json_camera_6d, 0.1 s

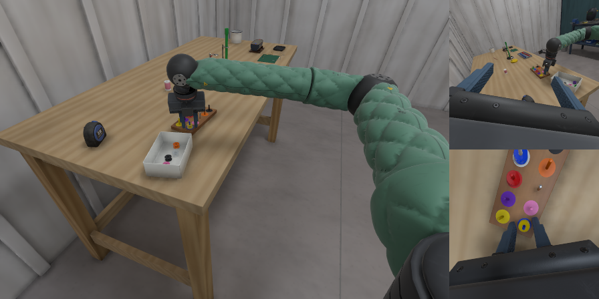R -120 -90 799, -3 60 80, 99 -7 10, 30. L -524 -188 472, 73 -36 58, 60 74 -30, 110. Camera 455, 0 -79 -62
{"right": {"position": [-0.120, -0.090, 0.799], "rotation": [-0.116, -0.799, 0.590, 0.993, -0.074, 0.096], "gripper": 0.030}, "left": {"position": [-0.524, -0.188, 0.472], "rotation": [0.321, -0.565, -0.760, 0.597, 0.744, -0.300], "gripper": 0.110}}

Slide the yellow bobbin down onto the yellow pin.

{"right": {"position": [-0.121, -0.090, 0.799], "rotation": [-0.116, -0.798, 0.591, 0.993, -0.074, 0.096], "gripper": 0.000}, "left": {"position": [-0.524, -0.188, 0.473], "rotation": [0.322, -0.564, -0.761, 0.597, 0.744, -0.299], "gripper": 0.110}}
